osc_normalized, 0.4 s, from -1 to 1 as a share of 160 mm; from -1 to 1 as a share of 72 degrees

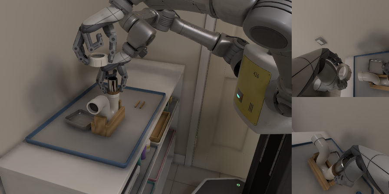R 658 1 145, 0 0 -100, 100 3 0, 40, tips 14 22 134, 26 79 135, 6 78 135, -11 44 67. L 688 165 320, 0 0 -100, -98 -18 0, 50, tips 13 -17 134, 26 -84 135, 7 -82 135, -11 -47 60. Camera 604 825 539, -8 -88 -46, -100 7 4

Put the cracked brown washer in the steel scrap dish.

[0.004, 0.002, 0.256, 0.000, 0.000, 0.000, 0.50, 0.000, 0.000, 0.000, 0.000, 0.000, 0.000, 0.000, 0.000, 0.000, 0.000, 0.006, -0.023, 0.000, 0.000, 0.000, 0.000, 0.000, 0.000, 0.33, 0.000, 0.000, 0.000, 0.000, 0.000, 0.000, 0.000, 0.000, 0.000, 0.000, 0.000, 0.000]
